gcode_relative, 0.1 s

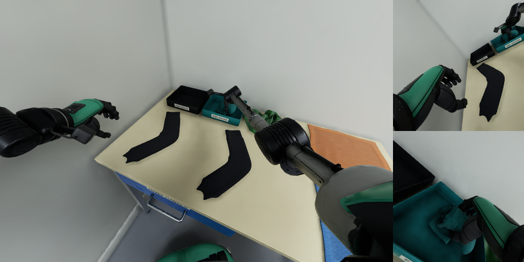R 748 -391 844, 21 -14 -97, 82 -51 25, 53, tips 15 12 125, 21 81 126, 4 79 126, -13 78 123, -29 80 111. L 501 144 1027, 36 -13 -92, -85 35 -38, 46, tips 15 -16 124, 21 -77 125, 4 -77 125, -12 -77 122, -27 -79 109. Base. Head -15 40. Camera 123 -22 1331, 68 -20 -71, -26 -97 2

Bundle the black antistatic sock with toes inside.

T1 G91 G1 X-0.7 Y0.4 Z0.0 A0.0 B0.4 C0.0 S62.3
T1 M100 (ring) 0.2 1.9 -0.2
T1 M100 (little) 0.8 2.0 -0.6
T2 G91 G1 X0.0 Y0.0 Z0.0 A0.0 B0.0 C0.0 S46.0
